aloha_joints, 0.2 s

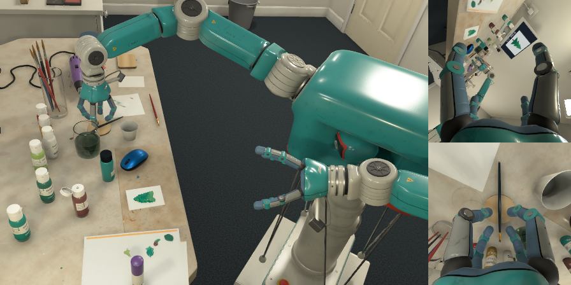R joints 105 108 -120 70 -66 75 124, 354 -720 49, 0 -1 -100, 85 52 -1, 37, tips 0 -25 123, 26 0 123, 0 25 123, -25 0 123. L joints 111 37 -86 111 21 -24 -1, 448 -159 222, 33 -91 -26, 94 34 0, 126, tips 0 73 123, 73 0 123, 0 -73 123, -73 0 123. Torso joints 248. Camera 992 -15 770, -68 -33 -65, -52 85 11
[1.943, 0.652, -1.494, 1.938, 0.361, -0.415, -0.015, 1.00, 0.000, 0.073, 0.123, 0.073, 0.000, 0.123, 0.000, -0.073, 0.123, -0.073, 0.000, 0.123, 1.840, 1.882, -2.099, 1.222, -1.148, 1.310, 2.157, 0.30, 0.000, -0.025, 0.123, 0.026, 0.000, 0.123, 0.000, 0.025, 0.123, -0.025, 0.000, 0.123, 0.248]

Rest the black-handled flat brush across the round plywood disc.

[1.942, 0.653, -1.494, 1.938, 0.361, -0.415, -0.015, 1.00, 0.000, 0.073, 0.123, 0.073, 0.000, 0.123, 0.000, -0.073, 0.123, -0.073, 0.000, 0.123, 1.912, 1.922, -2.001, 1.219, -1.231, 1.467, 2.181, 0.31, 0.000, -0.026, 0.123, 0.026, 0.000, 0.123, 0.000, 0.027, 0.123, -0.027, 0.000, 0.123, 0.248]
